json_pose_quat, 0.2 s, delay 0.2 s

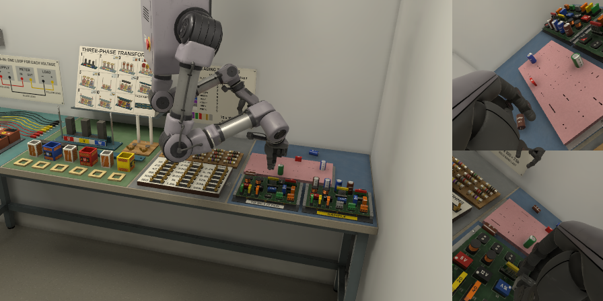R 311 -183 137, 1 2 -100, 51 86 3, 9, tips 15 35 124, 22 59 125, 5 59 125, -12 43 56, -28 40 51. L 369 215 157, 0 1 -100, -82 57 1, 21, tips 15 -22 124, 23 -71 126, 5 -43 74, -11 -40 66, -27 -37 59. Base. Camera -283 -1472 844, 28 86 -42, 95 -30 3
{"right": {"position": [0.311, -0.183, 0.137], "rotation": [0.003, 0.263, 0.965, 0.013], "gripper": 0.009, "thumb": [0.015, 0.035, 0.124], "index": [0.022, 0.059, 0.125], "middle": [0.005, 0.059, 0.125], "ring": [-0.012, 0.043, 0.056], "little": [-0.028, 0.040, 0.051]}, "left": {"position": [0.369, 0.215, 0.157], "rotation": [0.002, -0.463, 0.886, 0.004], "gripper": 0.021, "thumb": [0.015, -0.022, 0.124], "index": [0.023, -0.071, 0.126], "middle": [0.005, -0.043, 0.074], "ring": [-0.011, -0.040, 0.066], "little": [-0.027, -0.037, 0.059]}, "base": [0.000, 0.000, 0.000]}

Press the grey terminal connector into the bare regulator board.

{"right": {"position": [0.309, -0.183, 0.086], "rotation": [0.003, 0.264, 0.964, 0.014], "gripper": 0.000, "thumb": [0.021, 0.072, 0.103], "index": [0.020, 0.036, 0.115], "middle": [0.005, 0.037, 0.113]}, "left": {"position": [0.369, 0.214, 0.157], "index": [0.022, -0.071, 0.126]}}
